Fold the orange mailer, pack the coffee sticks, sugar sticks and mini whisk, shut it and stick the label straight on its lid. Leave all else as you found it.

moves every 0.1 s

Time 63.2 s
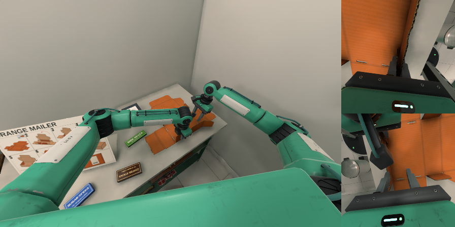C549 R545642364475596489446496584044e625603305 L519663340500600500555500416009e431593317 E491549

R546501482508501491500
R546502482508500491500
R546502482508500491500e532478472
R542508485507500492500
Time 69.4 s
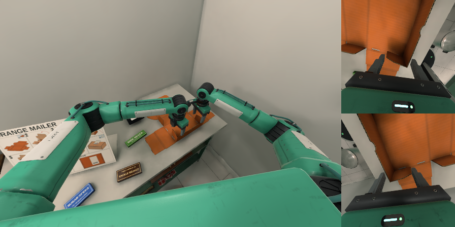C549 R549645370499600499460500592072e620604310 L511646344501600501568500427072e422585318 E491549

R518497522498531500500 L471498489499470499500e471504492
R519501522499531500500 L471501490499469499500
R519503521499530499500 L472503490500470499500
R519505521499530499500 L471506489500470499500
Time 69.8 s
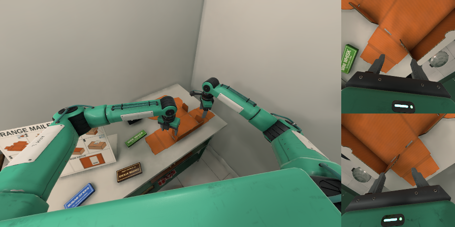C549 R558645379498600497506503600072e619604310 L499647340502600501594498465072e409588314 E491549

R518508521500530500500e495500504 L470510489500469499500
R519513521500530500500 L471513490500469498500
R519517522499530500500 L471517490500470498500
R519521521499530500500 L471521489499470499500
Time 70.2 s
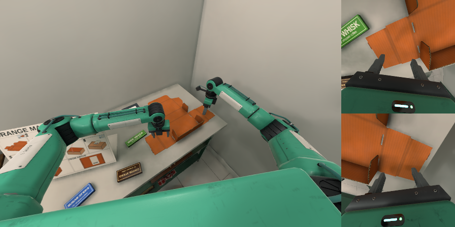C549 R566651390496600496550505586072e617605311 L486653336504600503599496512072e396594306 E491549

R518521521499530499500 L472521489499471499500e477514480
R517520519499527499500 L474520491500473499500e479511481
R512514514500520500500 L480515493500479499500
R507508508501513500500 L487509494500487499500
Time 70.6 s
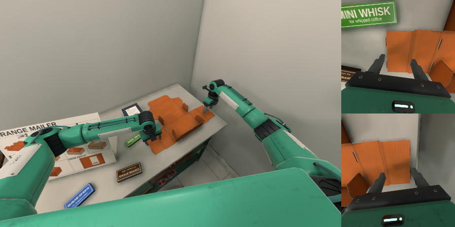C549 R574660398494600496580507560072e612607313 L476661332504600503587495549072e387600297 E491549

R503504503501506499500 L494503497500494500500
hold
R499499499500500500500
hold
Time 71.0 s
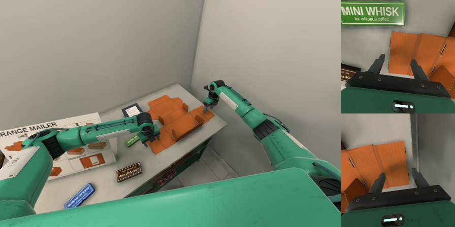C549 R575661399495600497583506555072e611608313 L474662332504600503584495554072e386601296 E491549

R499498499
hold
L500499498
R499497499
hold
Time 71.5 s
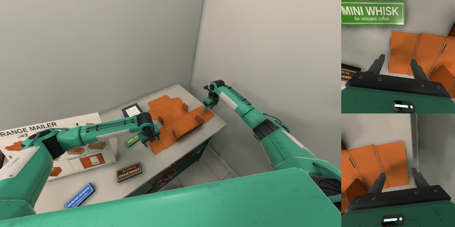C549 R575661400495600496583506555072e611607314 L474662331504600503584495554072e386601296 E491549

hold
hold
R497507500501499500500 L501508499501498499500
R495514501501498500500 L503516500501496499500
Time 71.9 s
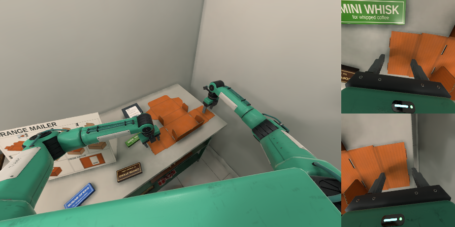C549 R574663400495600497583506556072e611608314 L475665331505600504583494555072e386602296 E491549

R495513500 L503514501
R496508498 L503509502
R496504496 L504504502
R496502495 L504502502
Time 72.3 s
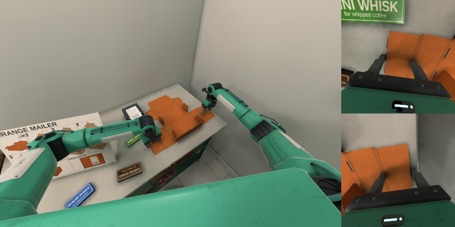C549 R573666400495600498582505557073e610609314 L476668333504600503582495557073e388604296 E491549

R495502496 L505502503
R495502496 L506502503
R494501495 L506501504501499498500
R494500495 L506501503
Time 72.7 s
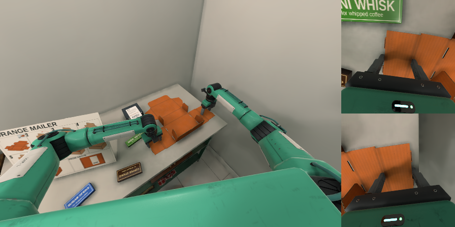C549 R572666399496600498582504557074e610610313 L477668333503600502582496557074e390604297 E491549

R494499495 L506499503
R493497495 L506498503
R493496496 L506496503
R493495496 L505494502
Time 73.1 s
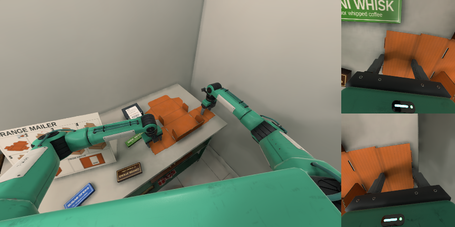C549 R572665399496600499583504556075e610610313 L477668333503600502582496557074e390604297 E491549

R493493495 L505491502
R492491495 L506489502
R491486494 L507484503
R489482493 L509480505
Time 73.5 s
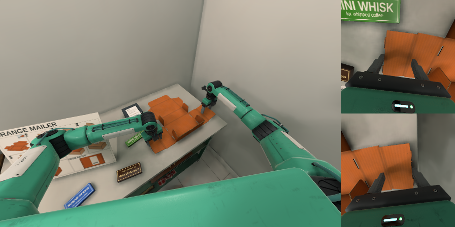C549 R571660399497600499583504556074e611609313 L478663334503600502582496557074e390603298 E491549

R486481491 L512479508e506490510
R486485491 L512483507
R498501499498499502500 L500500500
R510518508 L489516492
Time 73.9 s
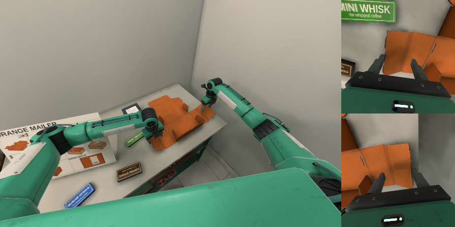C549 R570657398496600498582504557073e611607314 L478659334504600503582496557072e391600300 E491549

R510523507 L488522491
R505520503 L493521494
R502514499 L497515496
R500508498 L500509498
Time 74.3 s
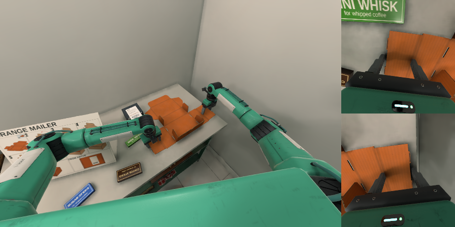C549 R573665400495600497582506557072e609609314 L476668332505600504582494557072e388604295 E491549

R498503498 L501503500
R496501497 L503501502
R495500496 L504500503
R495499496 L505500503
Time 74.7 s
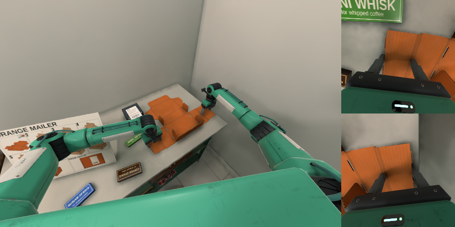C549 R572666399496600498582505557073e609610313 L477668333504600503582495557073e389604296 E491549

R495497496 L504498503
R495495496499500501500 L504495503502500498500
R494490496497500504500 L505489503504500495500
R493485496494500508500 L505484502506500492500
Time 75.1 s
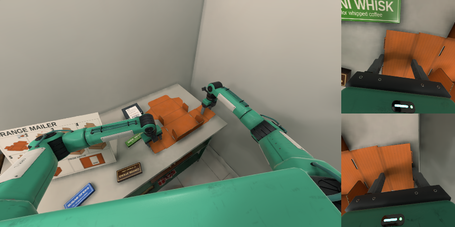C549 R571663399493600495582509556074e610609313 L478665334507600506582491557073e389604296 E491549

R493482495492500512500 L505481502508500488500
R493482495491499514500 L505480503510500486500e480497486
R492482495490499514500 L505481503510500486500
R492483495491500513500 L505483503509500487500
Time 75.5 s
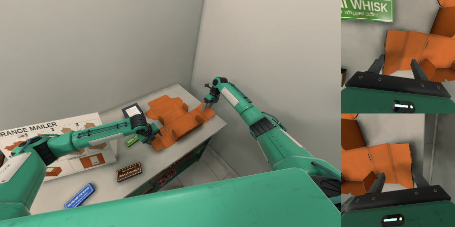C549 R569655398474595482578531554073e608607316 L479657335525595518578469555072e381603290 E491549

R494489496494500508500 L504489502506500491500
hold
hold
R499499498500500501460 L501499500501500499460
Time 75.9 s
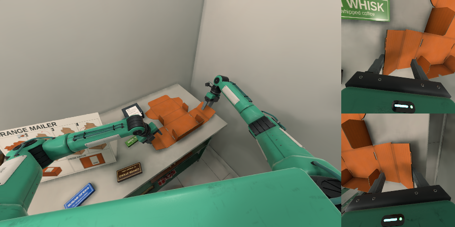C549 R569653397470593479577536553072e607606317 L480656335530593521576463553070e378603287 E491549

R499499498500500501460 L501499500501500499460
R499499498500500501460 L501499500501500499460
R498499498500500500460 L501499500500500500462
hold
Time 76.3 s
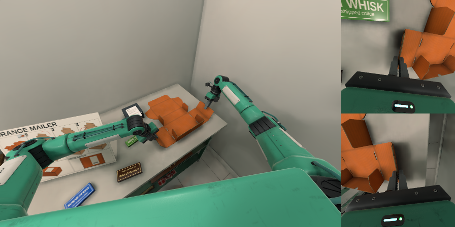C549 R568653397469593479576537553003e607607317 L481655336531593522576462553002e378603288 E491549

L500499499
hold
R501497499 L499497499
R500493499500500499500 L500494499
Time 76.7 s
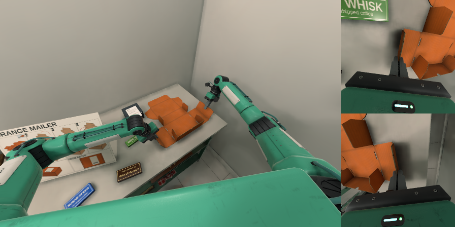C549 R568653397469593479576538553002e607607317 L481655335531592522576462553002e378603287 E491549

R499488498 L502489500
R496483496e503493502 L504484502
R492479493501500498500 L507480505499500502500
R488478490502500497500 L511479507498500503500
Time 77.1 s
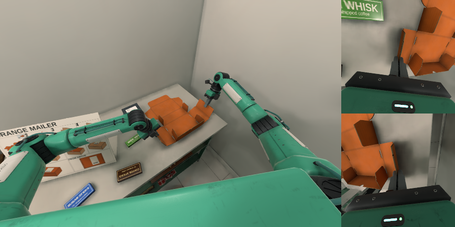C549 R566646395472594481577534553002e610605317 L483648337529594520577465554002e380601291 E491549

R483480488503500496500 L516479510497500505500
R480482487504500494500 L519481512496500506500
R478485485505500494500 L521485514496500506500e532485529
R477488484505500493500 L522489515495500507500e535486528
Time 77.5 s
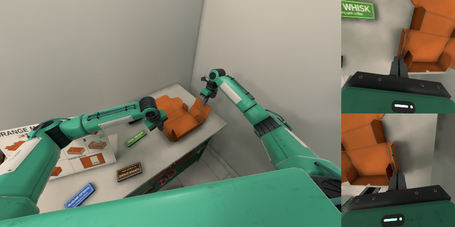C549 R559638390483598489581520555002e612605316 L490640342517598512580479556002e392595304 E491549

R477493485506499492500e500497502 L522494515494500508500
R479496487506499492500e502492504 L520497514494500509500
R486500492504500496500e500495503 L513501508497500505500
R493502496
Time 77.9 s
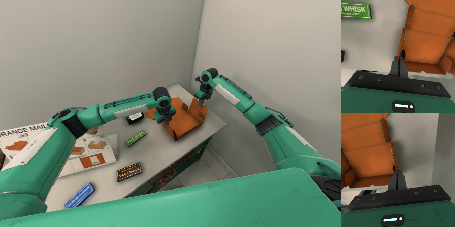C549 R552635386494600496582507556002e612602317 L496637347507600505582492557002e406590313 E491549

hold
hold
hold
L501505500
hold
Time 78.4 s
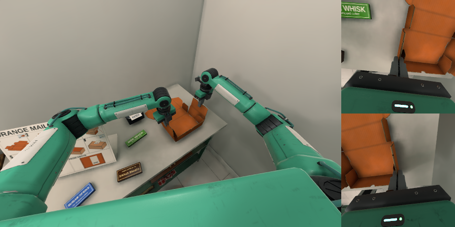C549 R552635386494600496582507556002e613602317 L497637347507600505582491557002e406590313 E491549

hold
R500503501499500502520 L498505498501500499520
R505503504498500503538 L493505495502500497538
R514504510496500507500 L485504489505500494500
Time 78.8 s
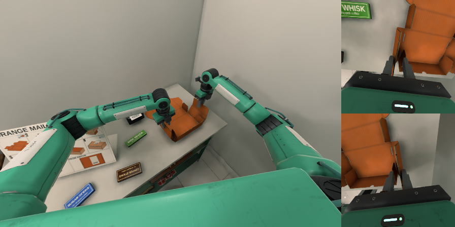C549 R553636386492599494582510556032e613602316 L495638346509599506582490557036e404591311 E491549

R521504514494500510500 L477503483508500490500
R522502514492500511500 L475503480508500488500
R519498512493500510526 L476499484507500489490
R506485503500500505500 L483488497503500495500
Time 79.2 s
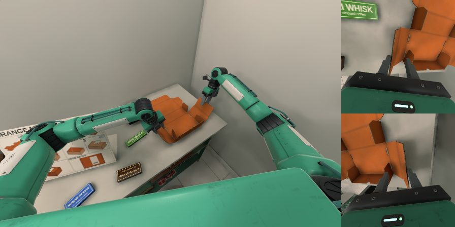C549 R563637393476596484579529554061e613601317 L486639339524596517578471555040e386595299 E491549

R490475491507501500500 L490480511497500501500
R473483479513502497500 L497486526494501505500
R461498470516502496500 L501498536492501506500
R456504466516501495500 L501504540491500506500e531488524
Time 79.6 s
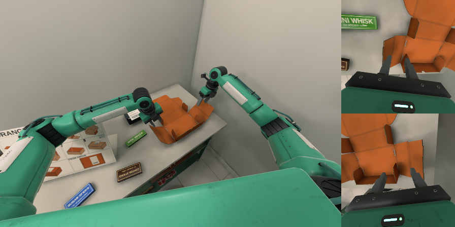C549 R552631385479598501581517557066e617603312 L483635350519598509580479556030e390591304 E491549

R456507466516501496500 L501504541492500507500
R462520471513501497500 L501505540493501507500
R472536478509501498500 L501507538493501506500
R485547488505501499500 L501515532494500505500
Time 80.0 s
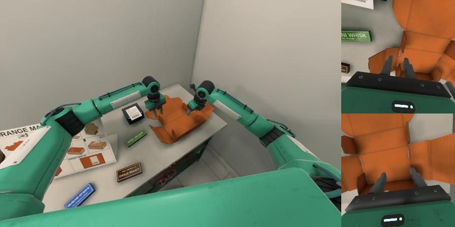C549 R536641373485597520582501557066e617611307 L484637368510599496582494557030e405586313 E491549

R496550495 L501524523496500504500
R500539498 L500523511
R499524498 L499517502
R499511498 L498508498501500500500
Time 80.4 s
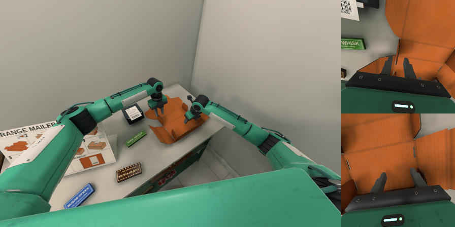C549 R535659372486597522583500556066e615618302 L484647374506599492582500557030e413588315 E491549

hold
hold
L500500499
R499499499
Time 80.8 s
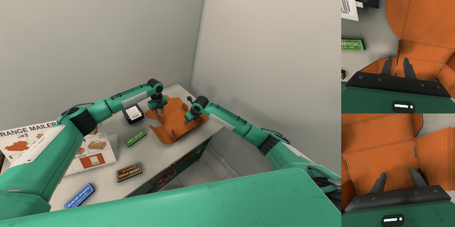C549 R536660372485597522583500556066e616618302 L484647374506599492582500557030e413589315 E491549

hold
hold
R499500499
hold
R499499499
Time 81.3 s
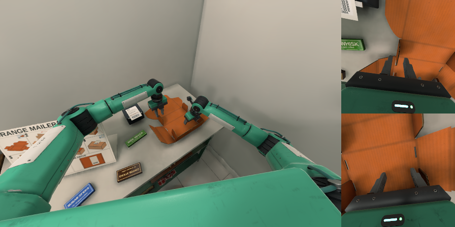C549 R535660372485597522583500556066e615618301 L484648374506600492582500557030e413589315 E491549

hold
hold
R498507500500499500500 L498507501
R497515501 L496516503499500500500
R498515501500499500500 L497520501e507506500
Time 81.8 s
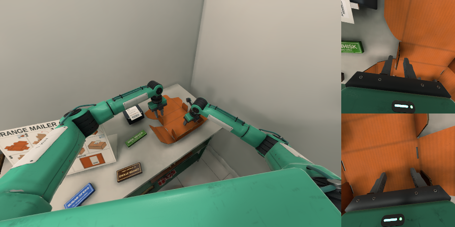C549 R535664373485597521582500557066e614619301 L483652375506599491582500557030e414590314 E491549

R499511500 L499519500500500500497
R500509498 L499515499
R500509498 L500511498501500500497
R500510498e498501501 L499506499500500500497
